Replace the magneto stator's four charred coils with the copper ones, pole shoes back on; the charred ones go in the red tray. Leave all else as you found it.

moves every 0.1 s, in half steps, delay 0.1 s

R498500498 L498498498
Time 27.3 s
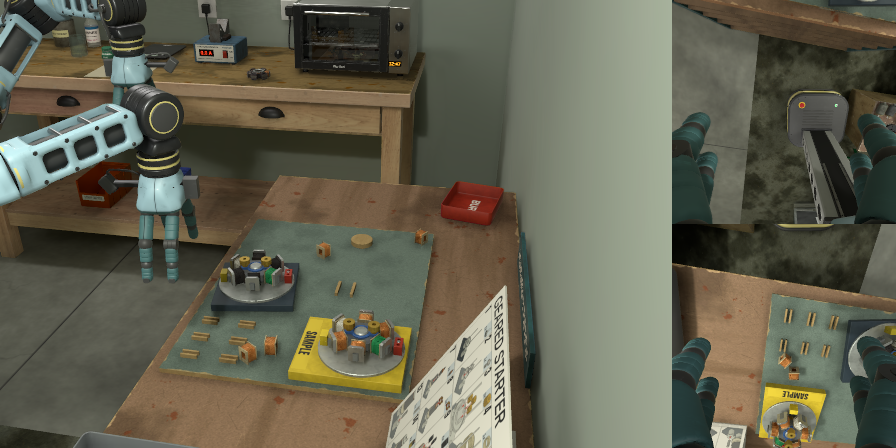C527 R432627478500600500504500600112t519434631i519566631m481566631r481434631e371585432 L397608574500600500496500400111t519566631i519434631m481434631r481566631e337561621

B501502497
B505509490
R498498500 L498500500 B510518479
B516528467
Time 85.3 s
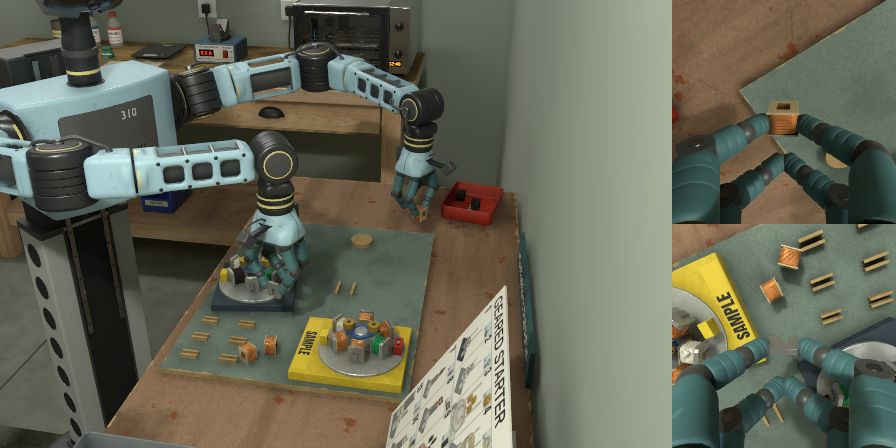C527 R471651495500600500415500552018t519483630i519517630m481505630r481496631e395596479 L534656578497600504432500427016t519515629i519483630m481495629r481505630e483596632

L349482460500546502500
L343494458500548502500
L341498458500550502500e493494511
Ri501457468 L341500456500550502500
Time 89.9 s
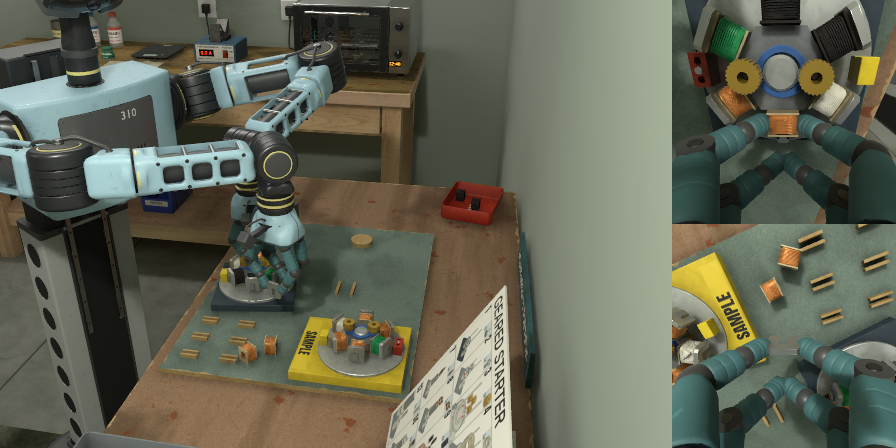C527 R471652495500600500415500552018t519483630i519517630m481505630r481496631e395596479 L456665544503600503400503504017t518516630i519482631m481495630r481505630e487591608

L498498502t500505500i500495500m500495500r500505500
L500496502t500508501i500494500m500486501r500514501
L500480504t500506501i500494500r500514501
L501460508t500501501i500499500m500489501
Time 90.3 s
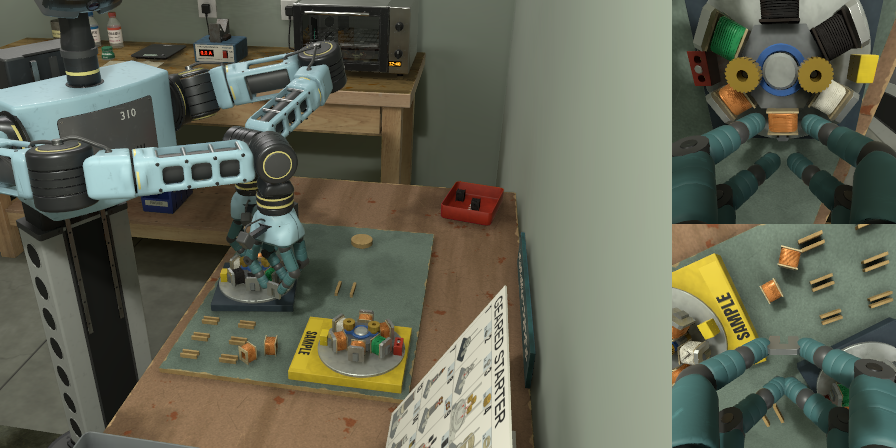C527 R471651495500600500415500552018t519483630i519517630m481505630r481496631e395596479 L456665544503600503400503504029t518522630i519477631m481487630r481513631e487591609

L511436513500494500500i500502500m500494500r500506500e492476527
L529424516500486500500t500499501i500502500m500496500r500503500e491474541
L567436516500470502500r500502500
R496498504 L601462513498454502500
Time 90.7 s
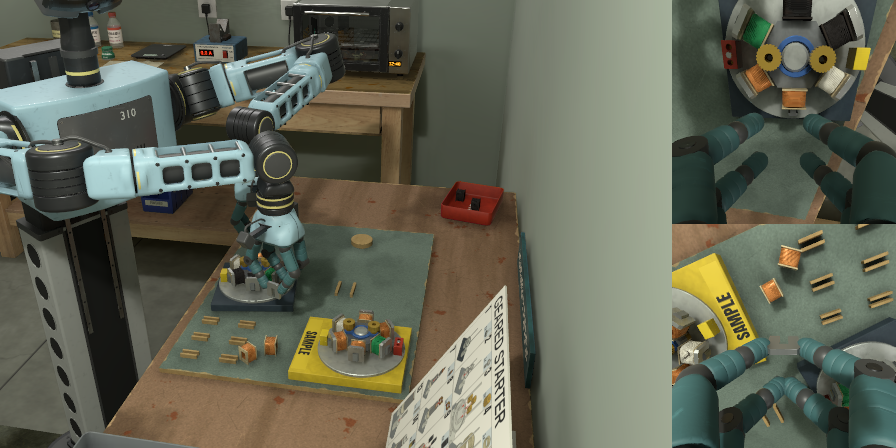C527 R471651495500600500415500552018t519483630i519517630m481505630r481496631e395596479 L459654546503600503400503499029t518523631i519477631m481478631r481522631e486588614

R493500518500494500500 L627482512498444502500
R489500541500488500500 L637490513498440500500
R479498574500478500500 L639492513498440500500
R469498602500472500500 L637492513498440500500
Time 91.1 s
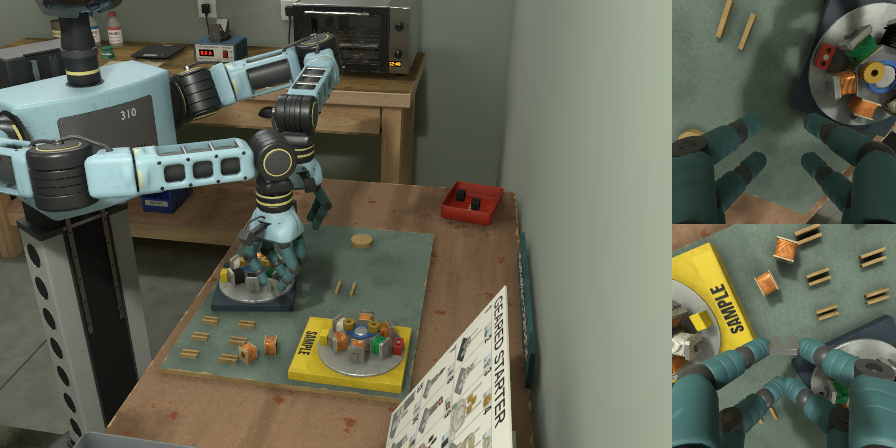C527 R470652499500600500413500549018t519483630i519517630m481505630r481496631e395596479 L480651548500600502405501468030t518523631i519477631m481477631r481523631e485590623

R460498627500464500500 L627492510498444500500
R457498641500458502500 L613492509498448498500e501498492
R456498649500456502500t500528485i501457468 L588494504498460496500
R454498649500456502500 L564496504498472496500
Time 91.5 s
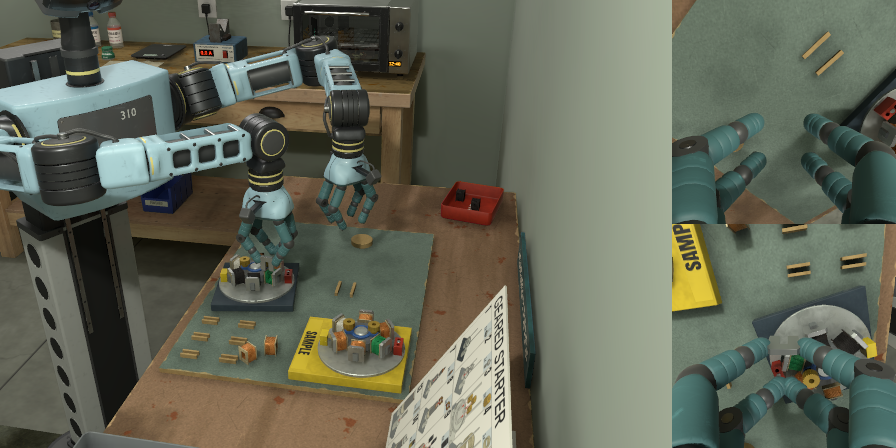C527 R464651520500600499404500529018t519483630i519517630m481505630r481496631e397595482 L502650550498600500420499440030t518523631i519477631m481477631r481523631e485591624

R457504639500460500500i501457468 L534498502500484496500
R462514619500464500500i501457468 L514498501500492498500
R473526580500476500500i501457468
R483534543i501457468
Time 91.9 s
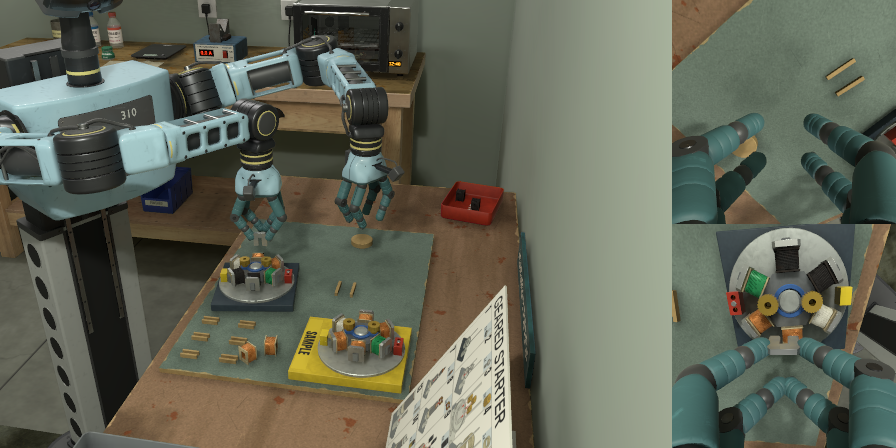C527 R458653543500600498400500507018t519483630i519517630m481505630r481496631e401594490 L508649550499600500427499432030t518523631i519477631m481477631r481523631e485591623

R493528516i501457468e504522506
R496514504502498500500i501457468
R496504500i501457468
Ri501457468
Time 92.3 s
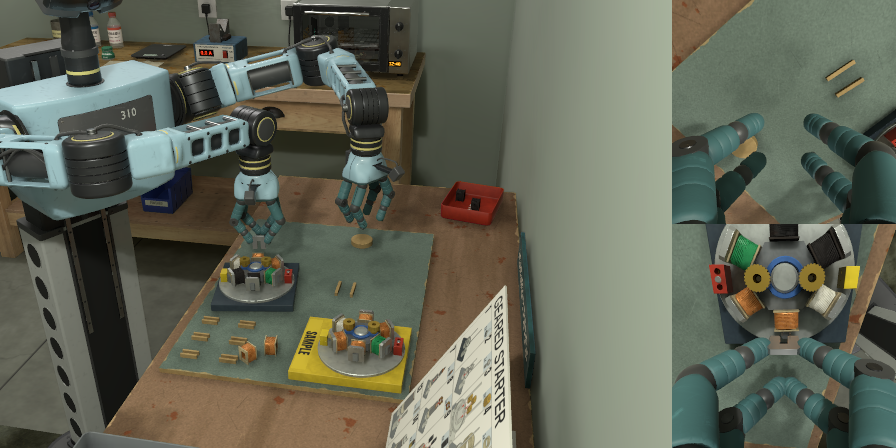C527 R457657547500600499400500503018t519483630i519517630m481505630r481496631e403597493 L508649550500600500427499432030t518523631i519477631m481477631r481523631e485591623

Ri501457468
Ri501457468
R496502500500498500500i501457468
R494508500498496498500i501457468
R494512500i501457468
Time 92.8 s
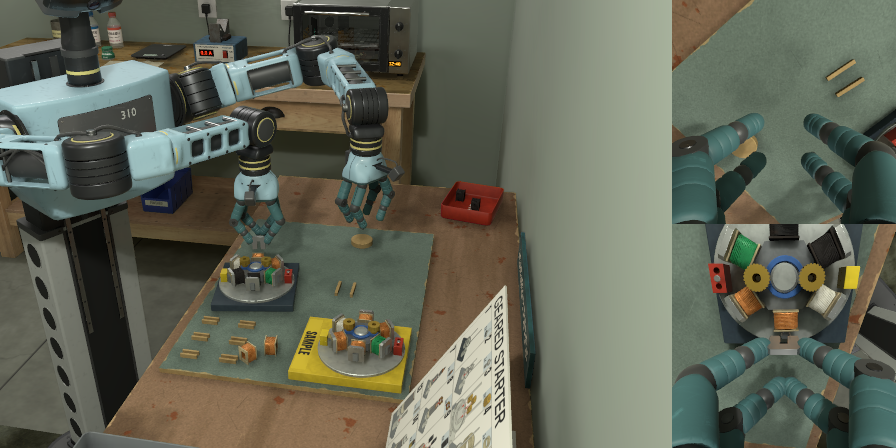C527 R457657547500600499400500502018t519483630i519517630m481505630r481496631e403598493 L508649550500600500427499432030t518523631i519477631m481477631r481523631e485591623

R494514500i501457468
R496512498i501457468
R496512498i501457468
R498512498i501457468
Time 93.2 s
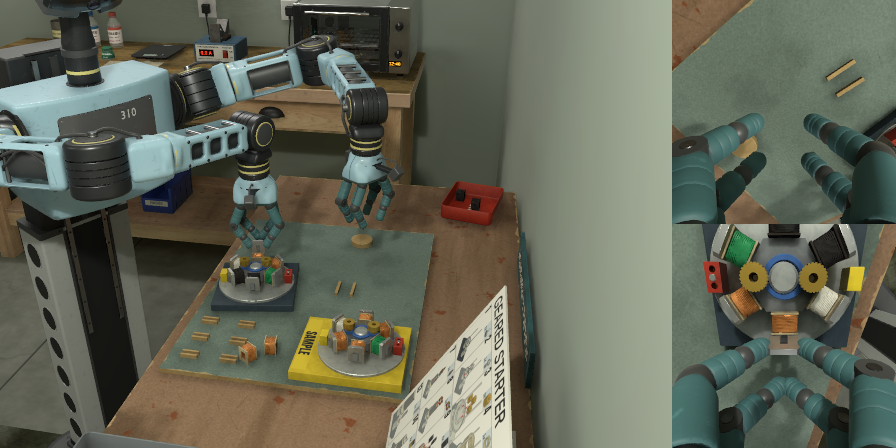C527 R456660547501600498400501501018t519483630i519517630m481505630r481496631e403598493 L508649550500600500427499432030t518523631i519477631m481477631r481523631e485591623

R498514498i501457468
R498514498i502457468
R498514498i502457468
R498516498i502457468
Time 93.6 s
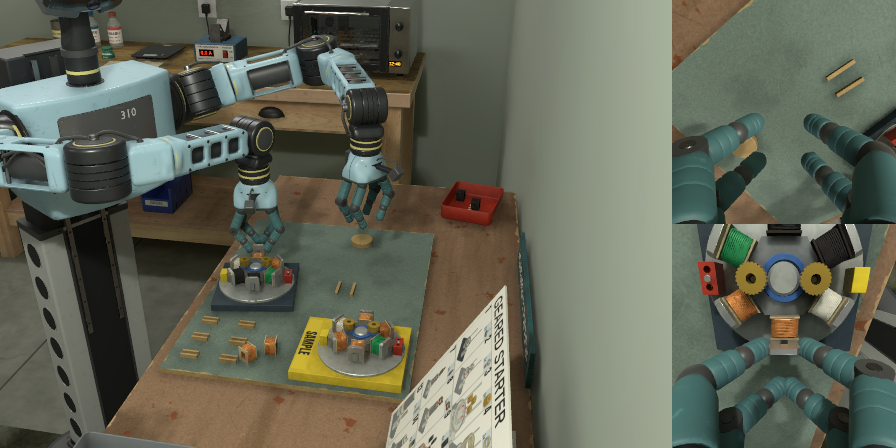C527 R456662547501600498400501501018t519483630i519517630m481505630r481496631e403599492 L508649550500600500427499432030t518523631i519477631m481477631r481523631e485591623

R498516500i502457468
R498516500i502457468
R498516500i502457468
R498516500i502457468
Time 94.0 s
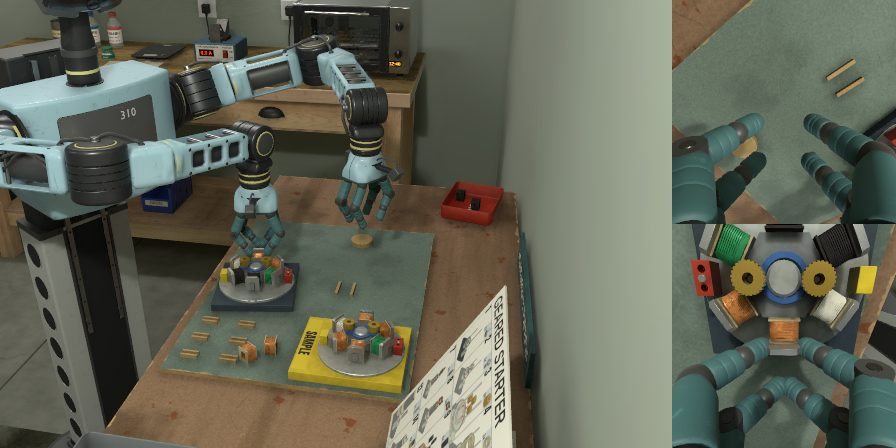C527 R456664547501600498400501501018t519483630i519517630m481505630r481496631e403600493 L508649550500600500427499432030t518523631i519477631m481477631r481523631e485591623

R498516500i502457468
R498514500i502457468
Ri502457468
R498498500i502457469
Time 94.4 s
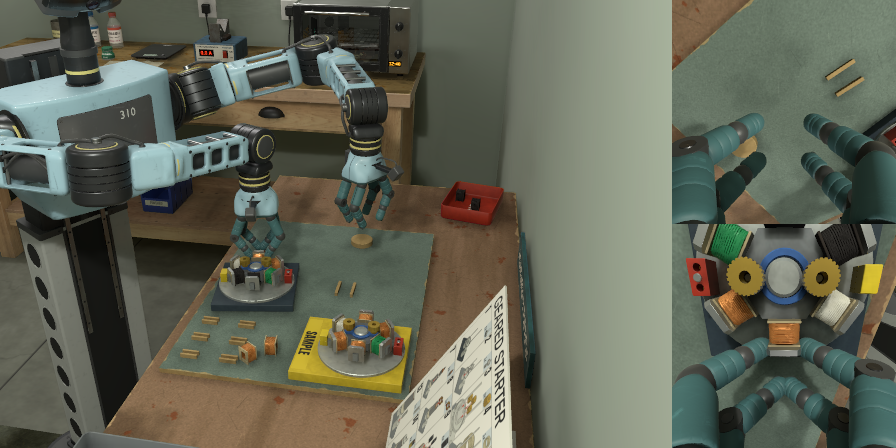C527 R456666547501600498400501501018t519483630i519517629m481505630r481496631e403601493 L508649550500600500427499432030t518523631i519477631m481477631r481523631e485591623

Ri502458469
Ri502457469
Ri502457468
Rt499528485i502457468
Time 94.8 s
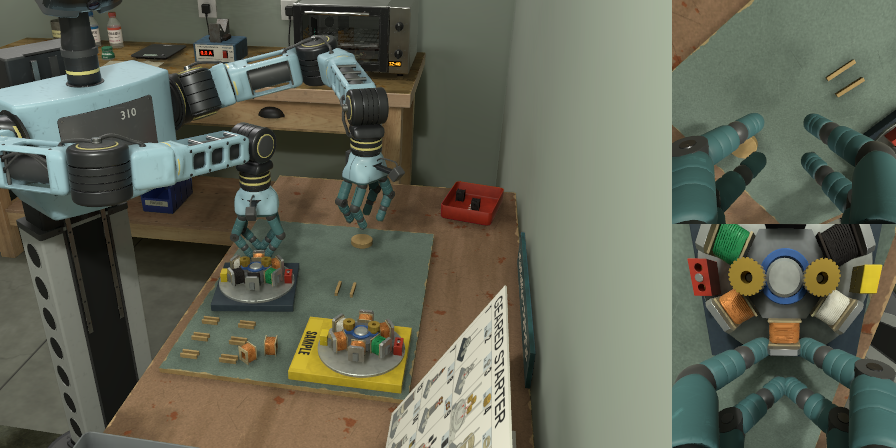C527 R456665547501600498400501501018t519483630i519517630m481505630r481496631e403601493 L508649550500600500427499432030t518523631i519477631m481477631r481523631e485591623

Ri502457468
Rt500517493i501473486m500475484r500526483
R496500500t501502500i500497499m500497499r500503499
R496498500t501498500i500502500m500502500r500498500
Rt500496500i500504500m500504500r500496500
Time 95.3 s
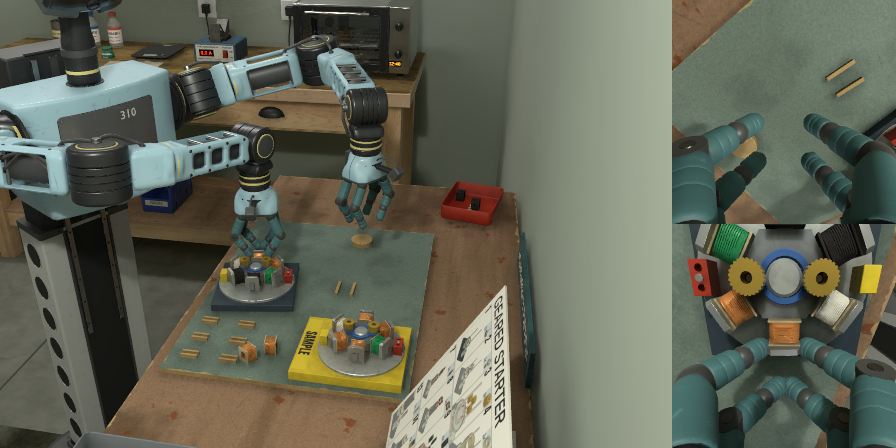C527 R456665547501600498400501501021t519482630i519518630m481506631r481495631e403601493 L508649550500600500427499432030t518523631i519477631m481477631r481523631e485591623

Rt500492500i500508501m500512500r500488500
Rt500490501i500510501m500515501r500483500
R498490500t500494501i500506501
R498470500t500501501i500500501m500509500
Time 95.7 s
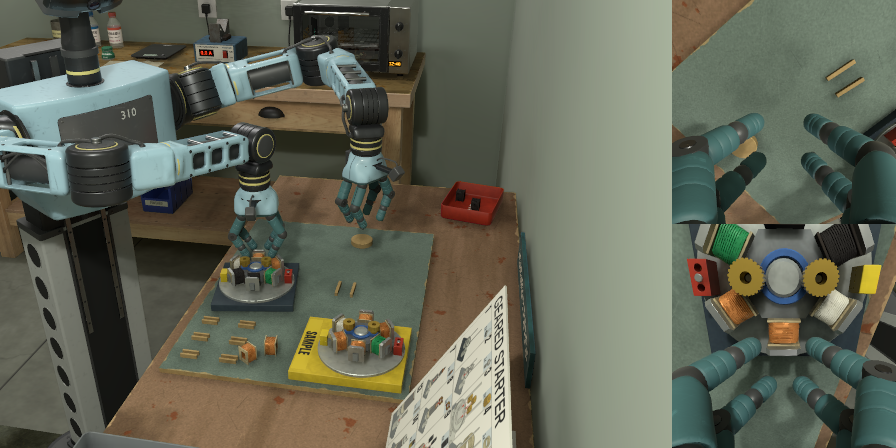C527 R456665547501600498400501501037t519473631i519526631m481518631r481483631e403601493 L508649550500600500427499432030t518523631i519477631m481477631r481523631e485591623

R494452496500488500500i500497500
R485440487500464500500i500497500r500498500
R474446476500434500500
R464464464502406500500
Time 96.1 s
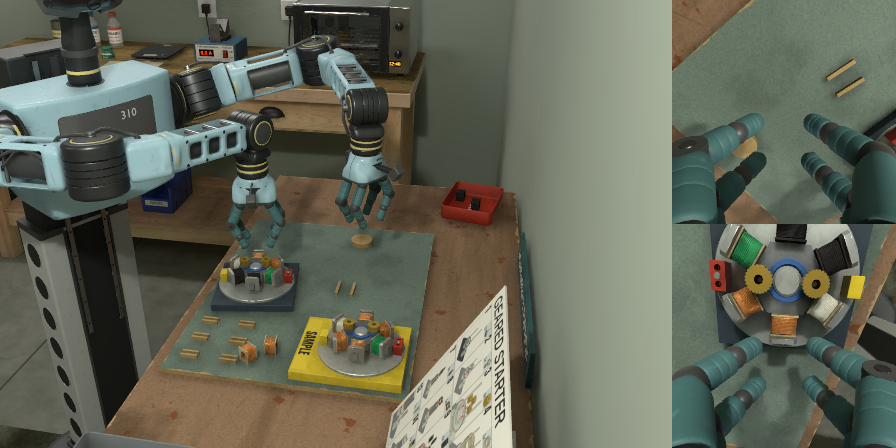C527 R455658546501600498401501490033t519476631i519525631m481524631r481476631e403598492 L508649550500600500427499432030t518523631i519477631m481477631r481523631e485591623

R457482457502388500500
R457496451500378500500
R458500447500376500500
R462500444500374502500
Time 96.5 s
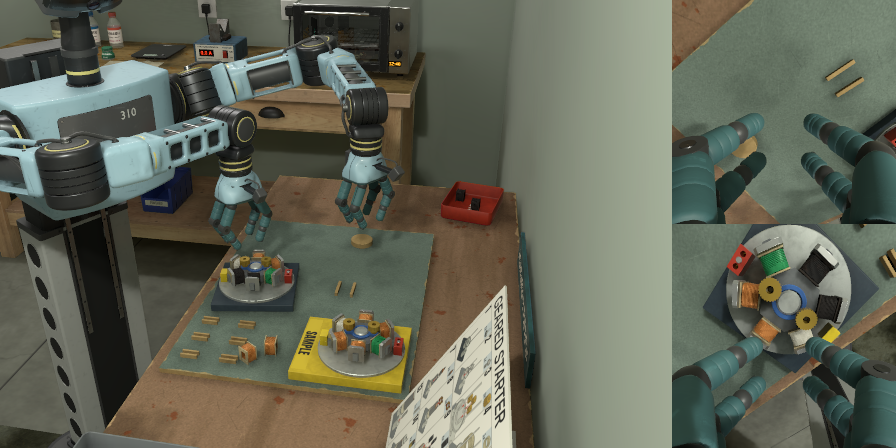C527 R449654538502600500427501432033t519476631i519525631m481524631r481476631e397597483 L508649550500600500427499432030t518523631i519477631m481477631r481523631e485591623

R466500442500374502500
R468500442498374502500
R472500444498378500500
R477500447498386500500
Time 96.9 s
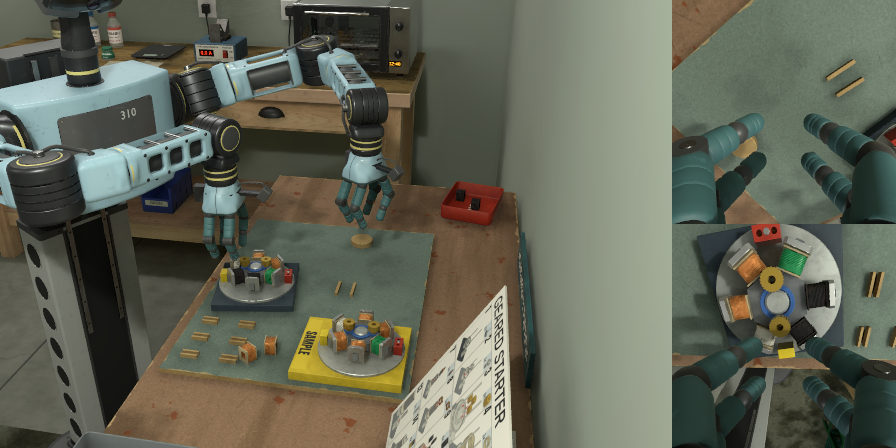C527 R443654529501600501492501400033t519476631i519525631m481524631r481476631e391598474 L508649550500600500427499432030t518523631i519477631m481477631r481523631e485591623

R483504455498404500500
R488516469498432502500
R493520482500460502500
R495516492500482500500
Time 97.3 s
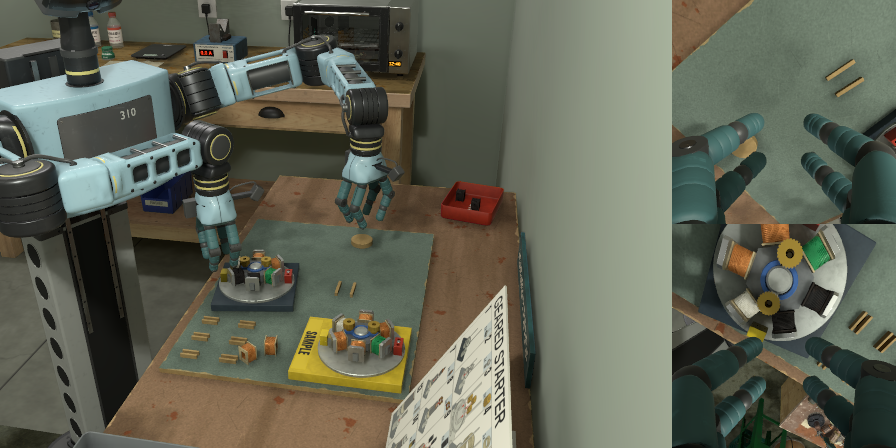C527 R441657521500600501545501411033t519476631i519525631m481524631r481476631e385600468 L508649550500600500427499432030t518523631i519477631m481477631r481523631e485591623

hold
R496502500500498500500
R496500500
hold
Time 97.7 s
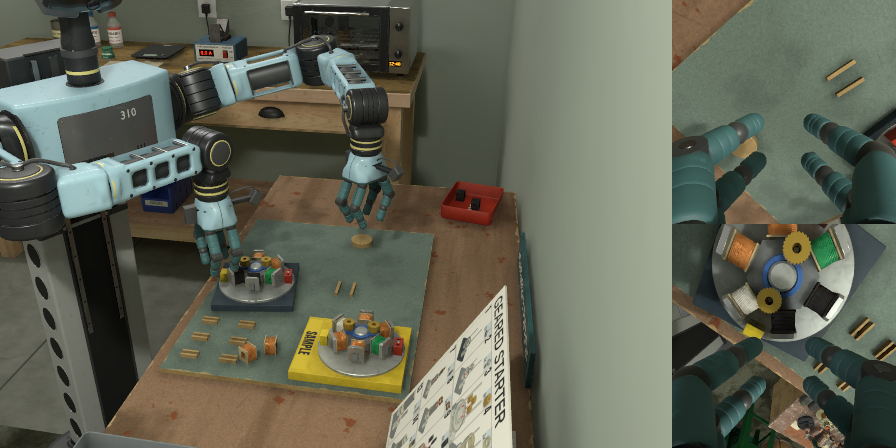C527 R441658521500600501548501412033t519476631i519525631m481524631r481476631e385601468 L508649550500600500427499432030t518523631i519477631m481477631r481523631e485591623

hold
R498512500
R498526500498502498500
R498536500
R496534500t500506500i500495500m500495500r500506500
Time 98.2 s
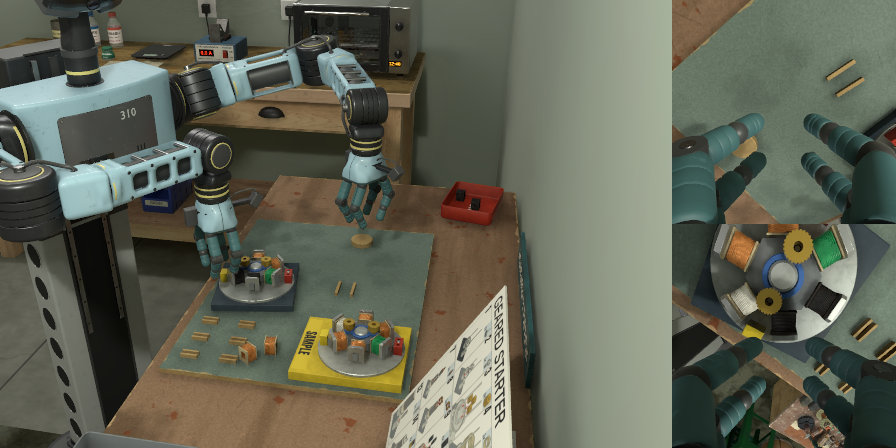C527 R441659521500600501548501412033t519476631i519525631m481524631r481476631e385602468 L508649550500600500427499432030t518523631i519477631m481477631r481523631e485591623

R496524500
R496512500
R498504500t500501500i500495500m500495500r500506500
R498502500i500495500m500495500r500506500
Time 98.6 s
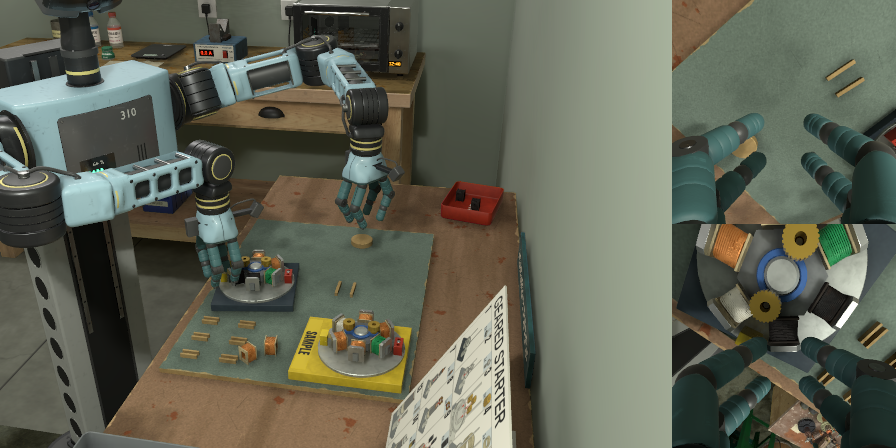C527 R441664521500600500547500412024t519480631i519521631m481520631r481481631e385604468 L508649550500600500427499432030t518523631i519477631m481477631r481523631e485591623

Ri500501500r500506500
Ri500501500m500495500r500506500
Rm500495500r500506500
Rr500506500
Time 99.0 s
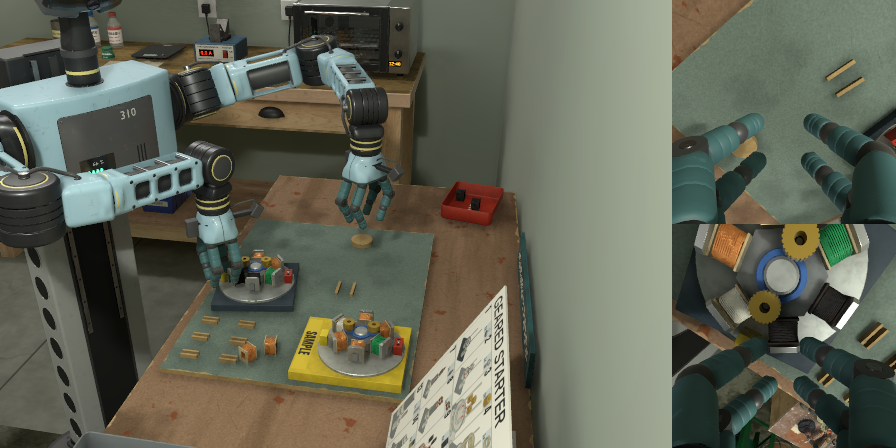C527 R441664521500600500547500412024t519480632i519520631m481515631r481487631e385604468 L508649550500600500427499432030t518523631i519477631m481477631r481523631e485591623

Rm500495500r500506500
Rm500495500r500505500
hold
Rm500495500
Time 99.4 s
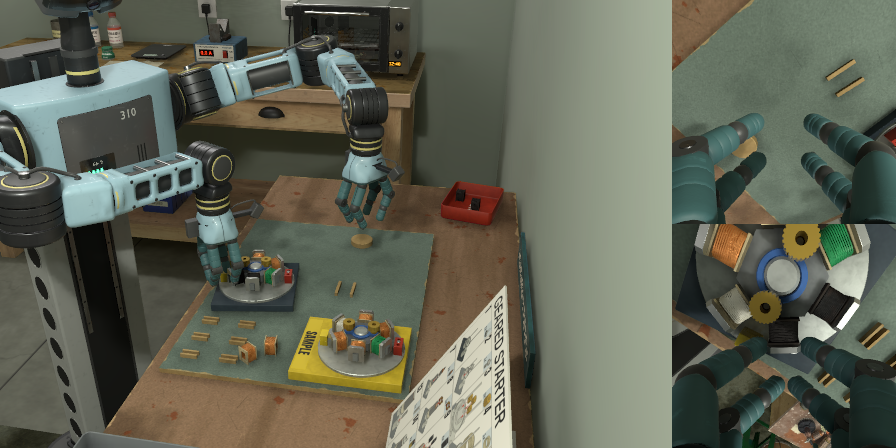C527 R441664521500600500547500412024t519480631i519520631m481510631r481494631e385604468 L508649550500600500427499432030t518523631i519477631m481477631r481523631e485591623

Rt500501500i500499500m500497500
Rt500514495i500481493m500482491r500519490
Rt500525488i500464481m500468477r500534475
Rt500532481i500455468m500459463r500542460
Rm500460464r500541461
Rt500530483
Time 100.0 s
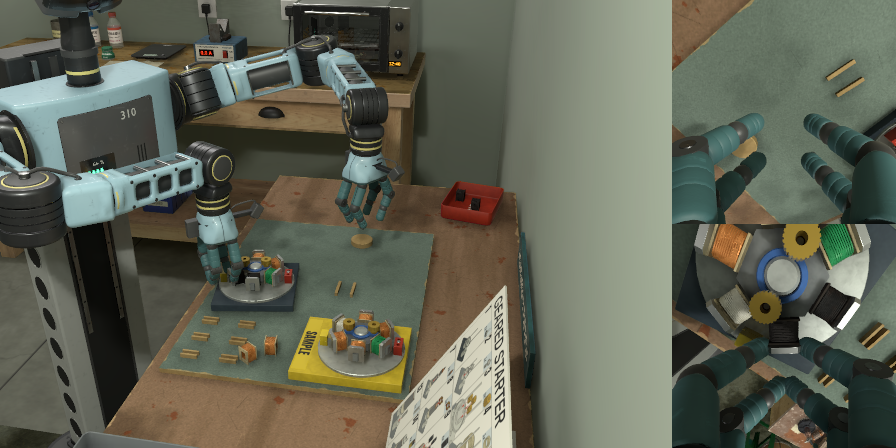C527 R441665521500600500547500412019t519483630i519518631m481506630r481496631e386604468 L508649550500600500427499432030t518523631i519477631m481477631r481523631e485591623

Rr500541462
R498496498
R498488498
R498478498
R498470500
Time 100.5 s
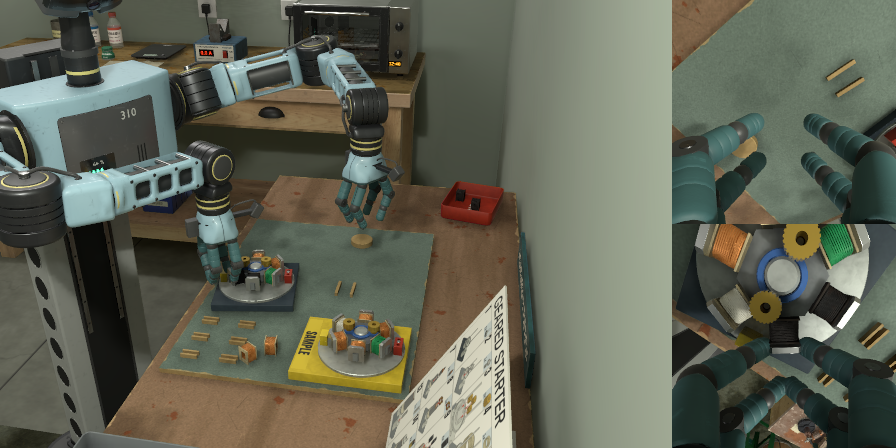C527 R441664521500600500548500412018t519484630i519518631m481506630r481497631e386604468 L508649550500600500427499432030t518523631i519477631m481477631r481523631e485591623

R496462498
R496446494
R491430481 L494498498500498500500
R480442439 L478500493500490500500
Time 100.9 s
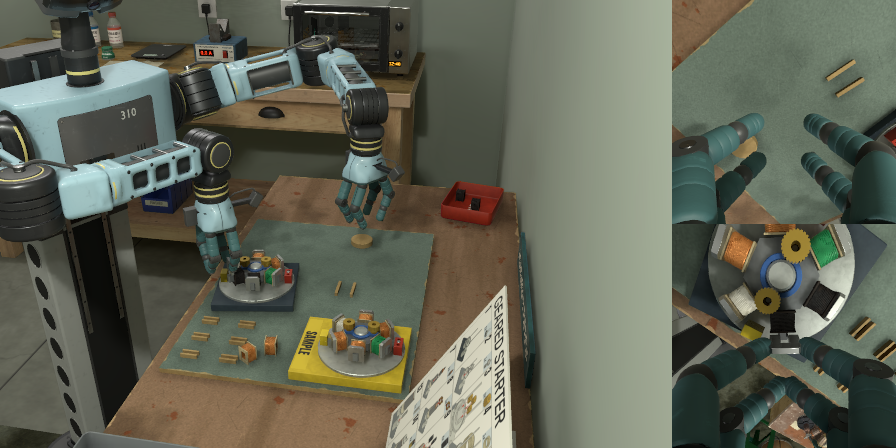C527 R441657521500600500548500412018t519484630i519518631m481506630r481497631e385601468 L508649550500600500427499432030t518523631i519477631m481477631r481523631e485591623

R469468396 L455502485500476500500
R459488358 L420502469500458500500
R454498345 L389504457500442500500
R454500341t499529484i500455467 L366506447500428500500
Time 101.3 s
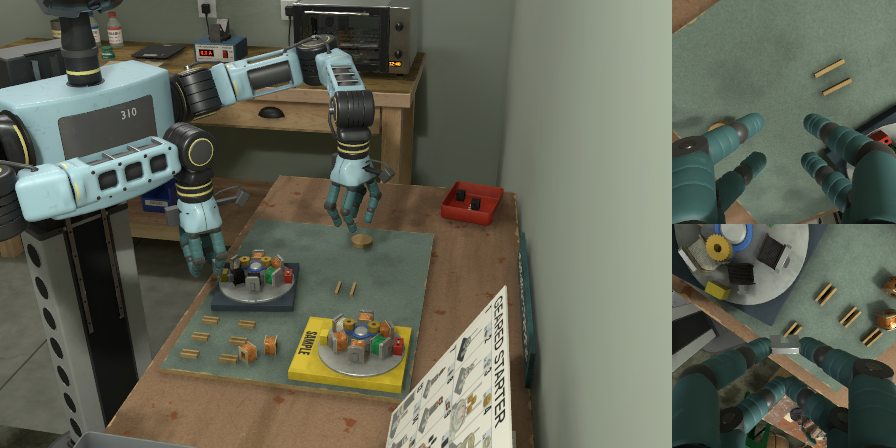C527 R436651503501600500547500412018t519484630i519518631m481506630r481497631e375599461 L500650547500600500438499421030t518523631i519477631m481477631r481523631e485590622

R454500341 L354508443500420500500e504478444
R454500341 L350508442500416502500e501470426
R453500339 L350508440500414502500e496464410
R453500339 L350508438500414502500
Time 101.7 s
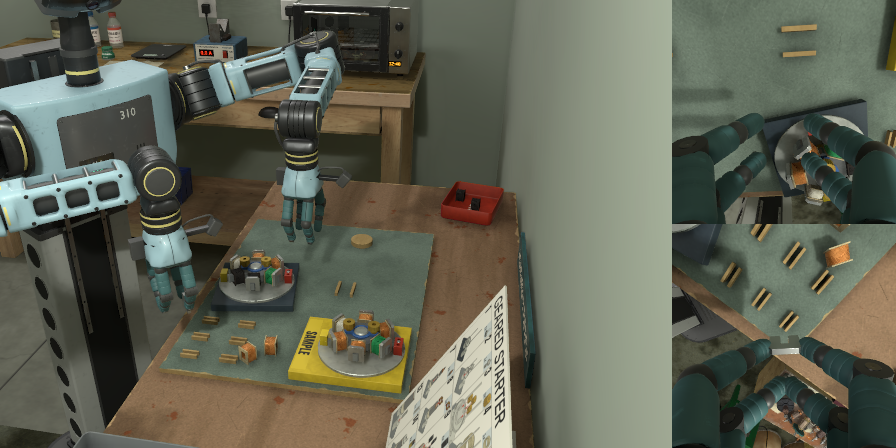C527 R427651473501600501547500412018t518484630i519518631m481506630r481497631e353600453 L473651536501600500486500401030t518523631i519477631m481477631r481523631e485585611

R454500341 L354508437500414502500
R456500351 L362508443498420502500
R459502364 L376510450498428502500
R469500394 L409516464498446502500
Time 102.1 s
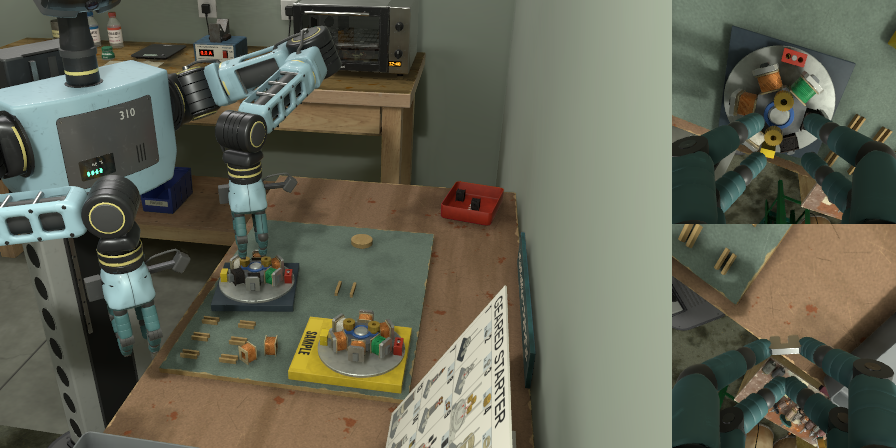C527 R421651450501600501547501412018t518484630i519518631m481506630r481497631e345601451 L452653527501600500528500404030t518523631i519477631m481477631r481523631e483581597

R477500423 L442524478498464502500
R489498459 L473520490
hold
R500498498
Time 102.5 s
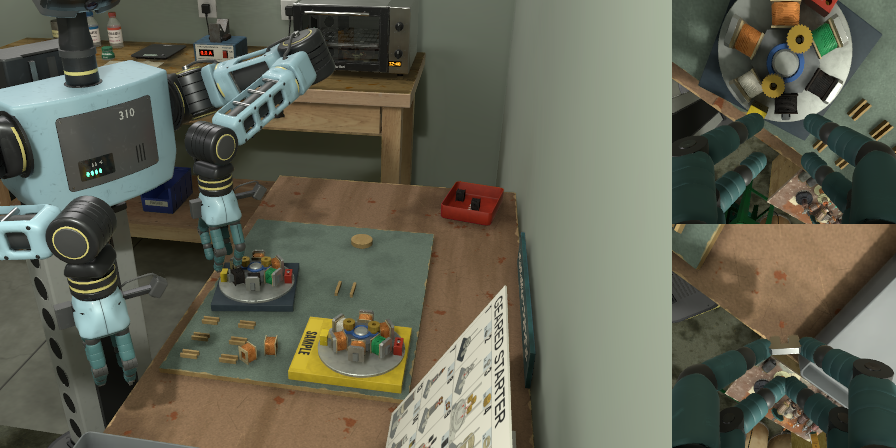C527 R417651437501600501547500412018t518484630i519518631m481506630r481497631e342602451 L442656522500600500548500412030t518523631i519477631m481477631r481523631e480580586

hold
R498500502498500500500t501528485i499455466
hold
hold
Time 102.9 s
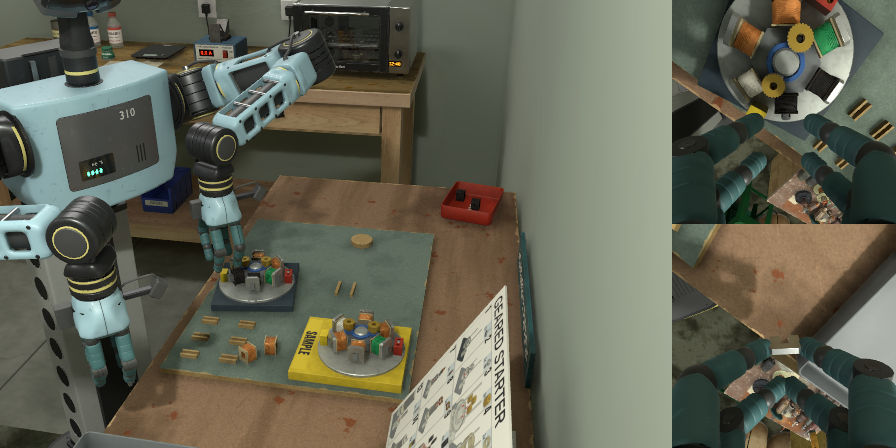C527 R417651437500600500547500412018t518484630i519518631m481506630r481497631e342602451 L442656523500600500548500412030t518523631i519477631m481477631r481523631e480581586

hold
hold
R500498504e508494499 L500500504
R502498506e506492502
Le498498500
